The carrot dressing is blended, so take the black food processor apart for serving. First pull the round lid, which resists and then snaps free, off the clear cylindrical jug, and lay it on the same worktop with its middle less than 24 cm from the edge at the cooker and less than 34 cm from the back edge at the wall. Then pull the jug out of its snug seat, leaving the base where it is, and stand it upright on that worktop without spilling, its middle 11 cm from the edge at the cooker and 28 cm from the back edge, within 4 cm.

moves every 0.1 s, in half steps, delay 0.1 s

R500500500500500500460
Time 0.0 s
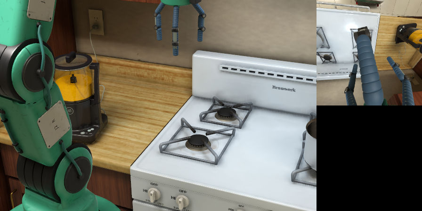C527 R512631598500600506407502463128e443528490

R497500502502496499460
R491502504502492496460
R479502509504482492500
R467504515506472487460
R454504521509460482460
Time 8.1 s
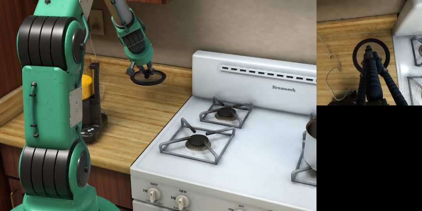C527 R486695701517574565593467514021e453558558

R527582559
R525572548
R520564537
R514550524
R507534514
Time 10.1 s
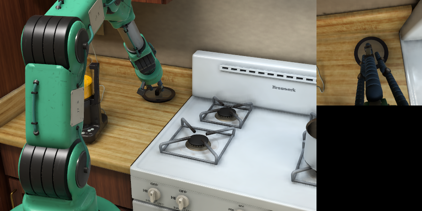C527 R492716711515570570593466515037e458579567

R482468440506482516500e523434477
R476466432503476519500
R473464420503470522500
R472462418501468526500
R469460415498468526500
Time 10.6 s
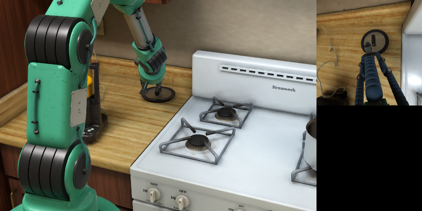C527 R487706695493566575593477529043e465562560

R468450413494468523500
R470444412489470519500
R470436412483470518500
R467432411482470517500
R469432410481472515500
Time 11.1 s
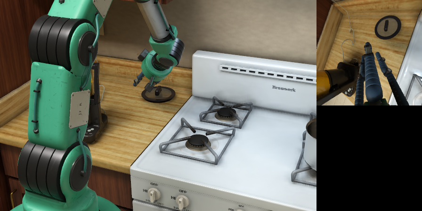C527 R479693673463566565585496553043e470549548

R467432411481472515500
R461432413478472514500
R453432419475472512500
R442434424472474509500
R437438431472476509500
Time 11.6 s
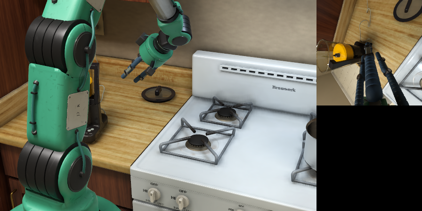C527 R469675650442569543570515570043e466539535

R438446440474478508500
R447456454477482506500
R462468468483488504500
R478480481489492502500
hold
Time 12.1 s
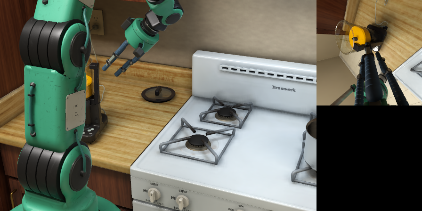C527 R455663637434573520558532575043e460534529

R499498498
hold
hold
R489506502498500494500
R477512506497500488500
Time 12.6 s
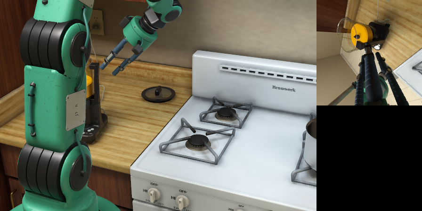C527 R454662635434573517556534575043e459534529

R461522510494500477500
R454528514494500473500
R456528513494500477500
R467524508496500486460
R481516503498500494460
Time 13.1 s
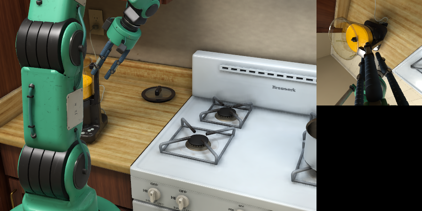C527 R445668638447584513562527574043e452532529

R487510502502500499460
R496504501500500500460
R497504499500500500490
R497504499500500500490
R499504498500500500490
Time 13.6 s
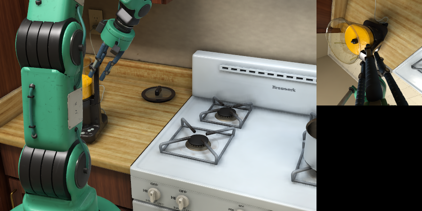C527 R442670639450585513562526574032e451532530

hold
hold
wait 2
R497502499501500504500
R497498499501500509500
R497492499502500511500
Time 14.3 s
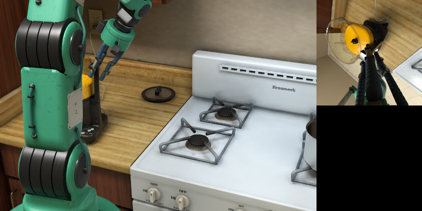C527 R442670639449585513562526574032e451533530

R496484501502500511500
R497470499503500512500
R498458501
R500452500
R503446501
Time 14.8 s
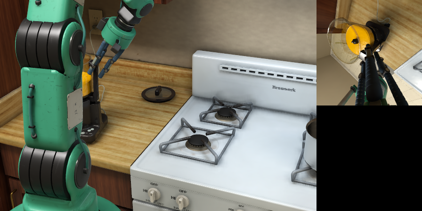C527 R441666639446583513561528574032e451532528

R502452499
R500464500
R500484500
hold
R501492497501500509500
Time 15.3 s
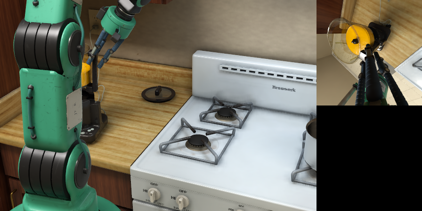C527 R442658639446583514561528574032e450530524

R502494499502500511500
hold
hold
hold
R499492498501500509500
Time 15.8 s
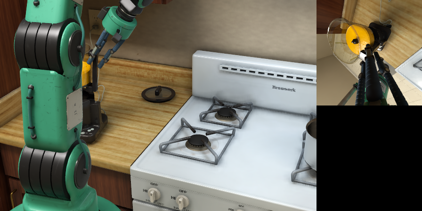C527 R442658639444582514561529574032e451530525

R503494501
R510494501503504508500
R522494504502512506500
R535492505502520506500
R549492513501526504500
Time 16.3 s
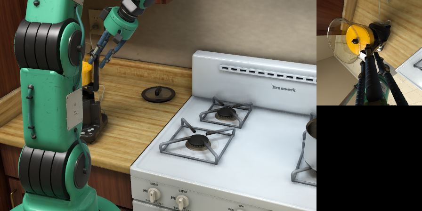C527 R444658639444581516563529572032e451530524

R560492515501532504500
R566490516501534504500
R572492517499536506500
R572498517498536504500
R567504518499536503500
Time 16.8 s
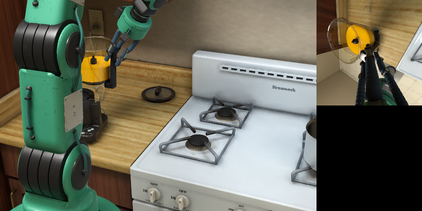C527 R459658644452582531582529549032e453529520

R562514516502534503500
R556530518502532503500
R551548519501528504500
R544564519499526503500
R542574520501524504500
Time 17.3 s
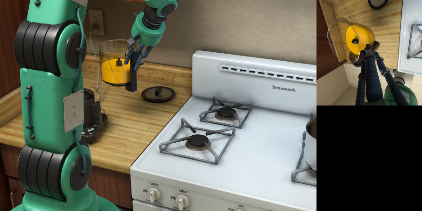C527 R475665649466584542594528520032e456531522

R539578519502524503500
R537578519501522502500
R536576517501520502500
R527568515499516503500
R522560514499514503500
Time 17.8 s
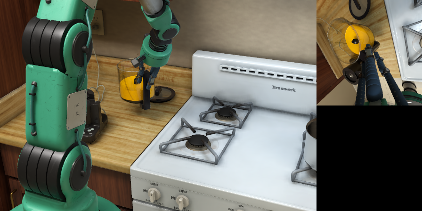C527 R485687654477586546596527498032e462537535

R513546513499510498500
R504534509500504500500
R498520508498500501500
R497510509500498500500
R497502507502500499500
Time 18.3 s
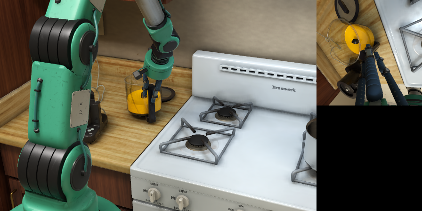C527 R488701657482589542596525489032e465543545

R498502501500500500500
R498502501
R498502501
hold
hold
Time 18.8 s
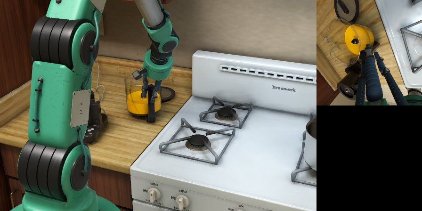C527 R488701658483589542596524489032e465543546

hold
R500508500498500494514
hold
hold
hold
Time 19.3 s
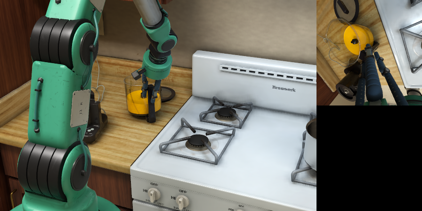C527 R488701658485590541597522489037e465543546

hold
hold
R499496496
R504490488
R510480472
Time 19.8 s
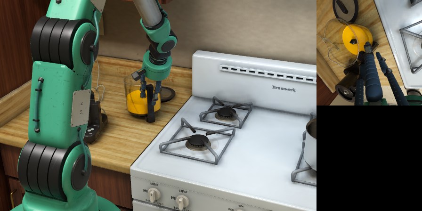C527 R488702658485590541597522489046e465543546

R516468456503500501500
R518454440507498503500
R520442426511498502500
R519434417514498503500
R517432414515496504500
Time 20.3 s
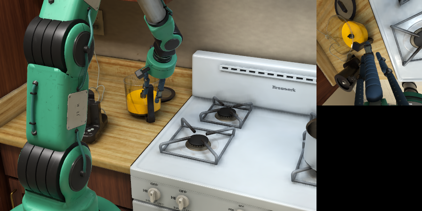C527 R492693646483588545597523491046e463537533

R515442425513496506500
R512458446509496503500
R505476468504498502500
R501490487
hold
